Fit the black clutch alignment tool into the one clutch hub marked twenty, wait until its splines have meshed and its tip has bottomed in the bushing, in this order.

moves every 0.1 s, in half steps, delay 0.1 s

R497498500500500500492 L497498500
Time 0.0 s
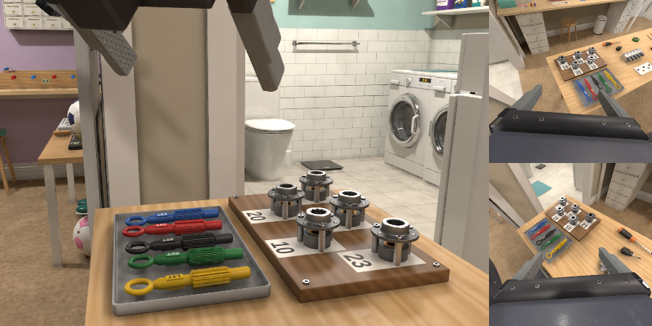C514 R491502333529566569590505457110e406425302 L441491455577561483477503403110e325428448

R494504508501504501500
R489514524503512506478
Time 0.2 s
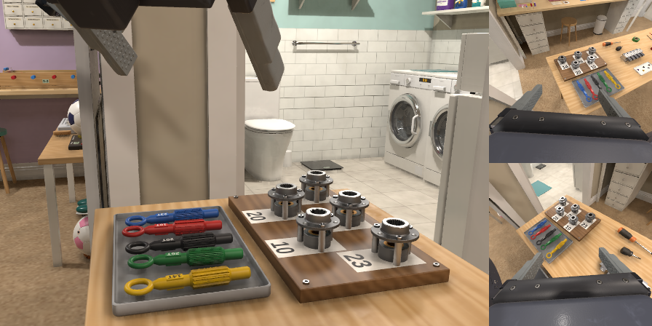C514 R490502333529566569590505457110e406425302 L441491455577561483477503403110e325428448

R483524540505520509500
R476534556507526513472 L499500501
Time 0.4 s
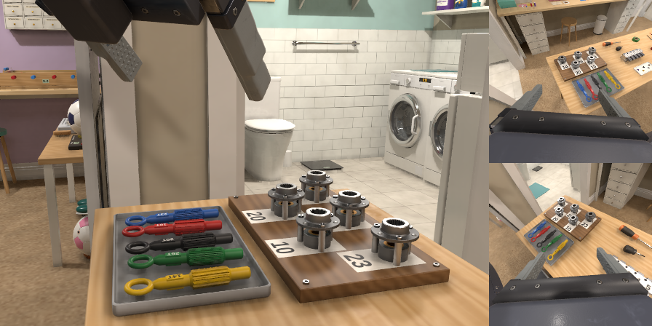C514 R489504336531566568587508452095e405425302 L441491455577561483477503403110e325428448

R471542566507530516500
R468546571504530516485
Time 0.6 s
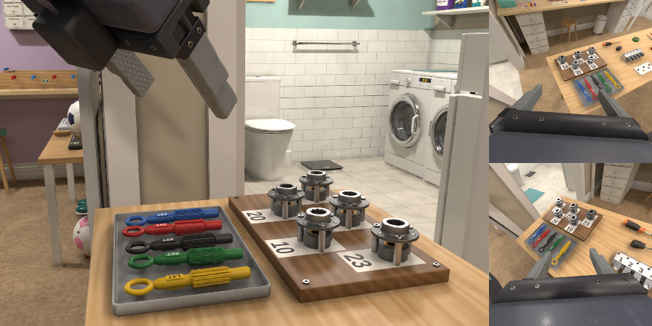C514 R487509343535566567581515443074e403424302 L441491455577561483477503403110e325428448

R466550572501530518500
R466552572498528518485
